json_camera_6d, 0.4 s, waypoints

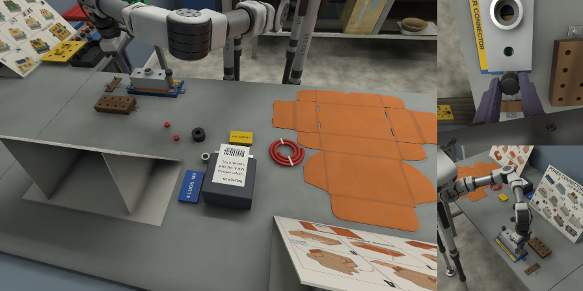R -337 -289 772, 7 58 81, -2 81 -58, 24. Base. Camera 524, -7 -59 -81
{"arm": {"position": [-0.337, -0.289, 0.772], "rotation": [0.997, -0.023, -0.074, -0.025, 0.811, -0.585], "gripper": 0.024}, "base": [0.000, 0.000, 0.000]}

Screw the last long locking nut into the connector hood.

{"arm": {"position": [-0.338, -0.287, 0.774], "rotation": [0.517, 0.671, -0.531, -0.853, 0.456, -0.254], "gripper": 0.000}, "base": [0.000, 0.000, 0.000]}
